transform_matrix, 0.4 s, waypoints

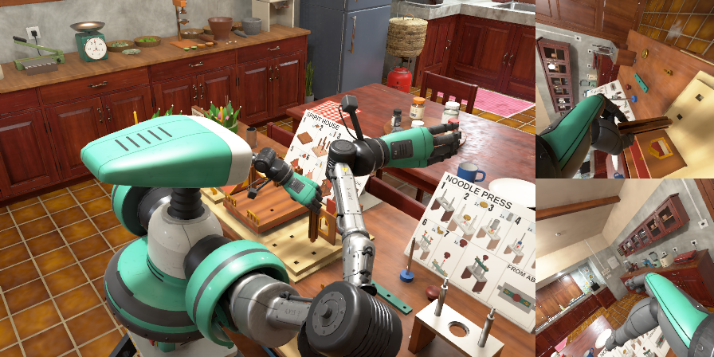R 478 -233 597, 90 38 -20, 43 -86 29, 96, tips 15 -12 123, 21 106 124, 4 106 125, -13 107 122, -28 104 102. L 510 118 198, 62 2 -79, -4 100 0, 7, tips 15 -30 124, 16 -60 125, 7 -44 67, -9 -40 59, -21 -40 53. Base. Camera -274 -742 986, 50 70 -51, 82 -58 0
right matrix: 0.062 0.426 0.902 0.478 0.349 -0.857 0.381 -0.233 0.935 0.291 -0.202 0.597; gripper: 0.096; thumb: 0.015 -0.012 0.123; index: 0.021 0.106 0.124; middle: 0.004 0.106 0.125; ring: -0.013 0.107 0.122; little: -0.028 0.104 0.102
left matrix: -0.787 -0.040 0.616 0.510 -0.034 0.999 0.021 0.118 -0.616 -0.004 -0.788 0.198; gripper: 0.007; thumb: 0.015 -0.030 0.124; index: 0.016 -0.060 0.125; middle: 0.007 -0.044 0.067; ring: -0.009 -0.040 0.059; little: -0.021 -0.040 0.053
base: 0.000 0.000 0.000

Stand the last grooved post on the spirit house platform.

right matrix: 0.062 0.426 0.902 0.478 0.349 -0.857 0.380 -0.233 0.935 0.291 -0.202 0.597
left matrix: -0.788 -0.040 0.614 0.511 -0.034 0.999 0.022 0.197 -0.614 -0.004 -0.789 0.222; gripper: 0.000; thumb: 0.016 -0.038 0.122; index: 0.017 -0.052 0.123; middle: 0.007 -0.045 0.065; ring: -0.011 -0.042 0.058; little: -0.021 -0.041 0.052
